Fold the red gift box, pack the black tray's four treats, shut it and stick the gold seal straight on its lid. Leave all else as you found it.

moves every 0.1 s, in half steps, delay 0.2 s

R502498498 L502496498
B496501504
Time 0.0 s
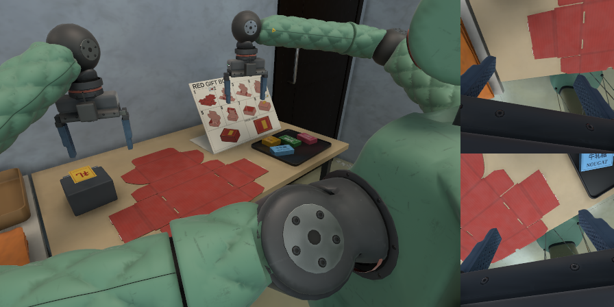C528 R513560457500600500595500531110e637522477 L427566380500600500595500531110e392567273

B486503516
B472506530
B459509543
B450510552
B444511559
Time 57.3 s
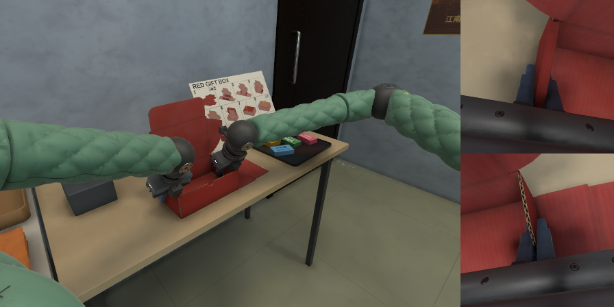C528 R489620439465584541576500565002e628560452 L449619404467586538577502564009e419519278

L496506497
L496510499
L496516499
L494522499
L494528497e502514521
L494532497
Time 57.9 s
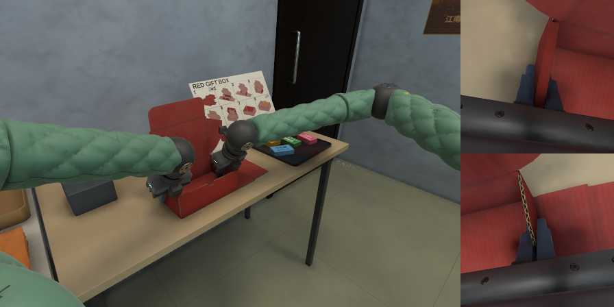C528 R489620438465584541576500565002e628560452 L449619404466586538576502564009e419519279

L494532499
L494532499
hold
hold
hold
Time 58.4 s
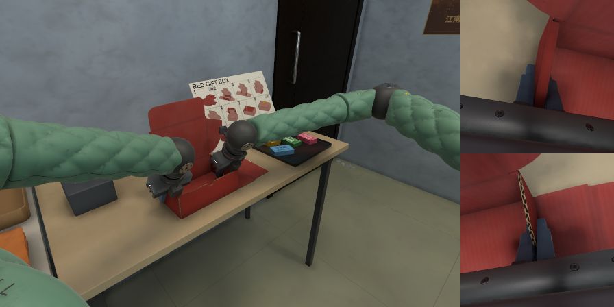C528 R489620438465584541576500565002e628560452 L449619404466586537576502565009e420519279

R500498500500500500500
hold
hold
hold
R500498498
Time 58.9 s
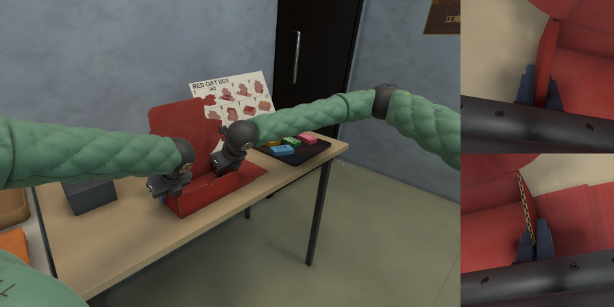C528 R489620438465584541576500565002e628560452 L449619404466587537576502565010e420519279

hold
hold
hold
R500498498500500500528 L494520499
R500492498 L494510499
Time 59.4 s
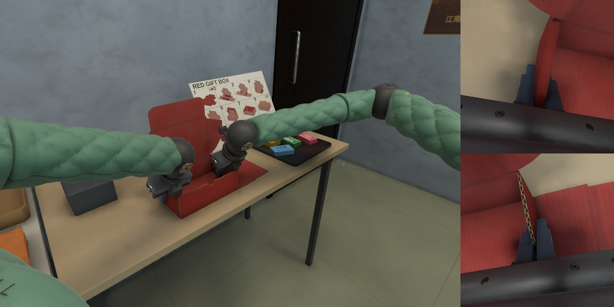C528 R489620438465584541576500565002e628560452 L449619404466587537576502564009e420519279

R506464491502498502500 L494508499
R512432482
R520406479495500495500
R527404487488500488500
R546434517481500484500
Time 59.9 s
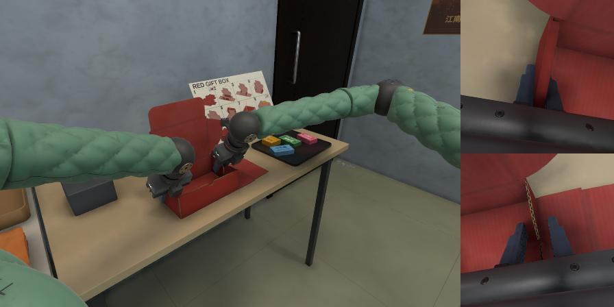C528 R491610436464584540575500566030e630557452 L449619404467587537577502564009e420519279

R568476549477502479470
R579514566475502479500
R579536566473500479500e551518499
R576548563474500477500 L496508499505500507500
R572550560476500477500 L494508497507500505500
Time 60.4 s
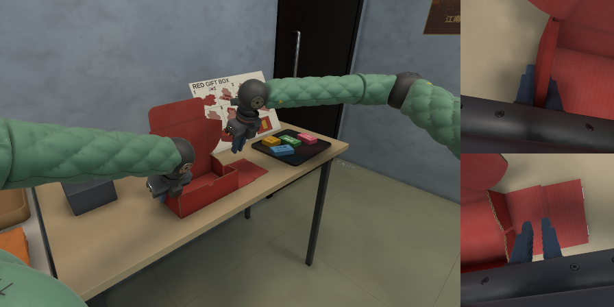C528 R507601446480595523576500565003e641551451 L449619404467587537576502564009e420519279

R567560555478500478500 L494508497507500503500
R558566548479502480500 L494508497508500501500
R536560527486502487500 L494508499510502502500
R511542506 L494508499510502502500
R500522498
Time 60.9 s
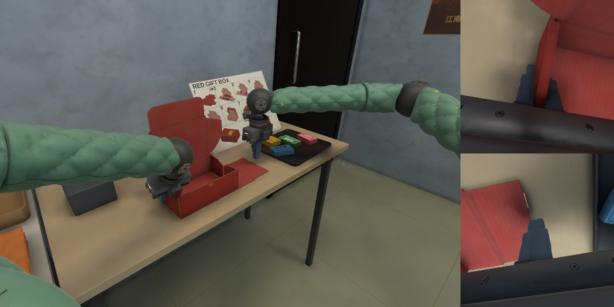C528 R524616461498600502576500565000e651558451 L449619404468587538576500565009e419520277

hold
R498500498
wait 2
R493496493
R486490487
R486468487497500506500e486494501 L494508499505500507500
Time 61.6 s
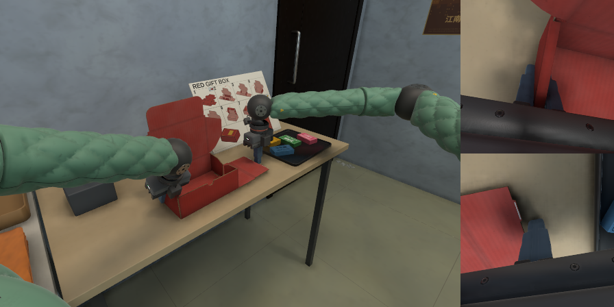C528 R526622462500600500576500565000e651561451 L449619404469587540576498564009e418521276

R490446490492500511514e498490500 L494508497502500511500
R490438488490500519500e513498498 L496508499500500512500
R485440485487500528529e525502497 L498508500502502511500
R476446477484502532500e525510497
R467448469484502534520 L498508500502500509500e504506521
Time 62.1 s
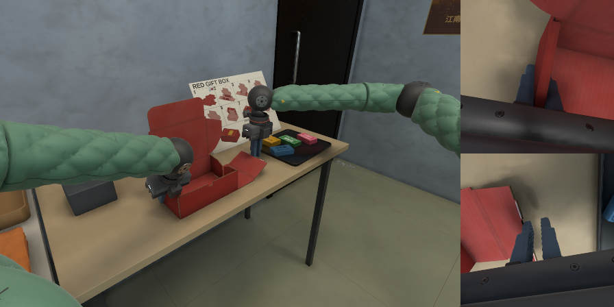C528 R523614460495600496576507564012e653559451 L449619404467587538576501565009e419520278

R462456466484502534500 Le506502523
R460464464483504535521
R457480459484504534500
R450492454484504530518
R446510453487504528500
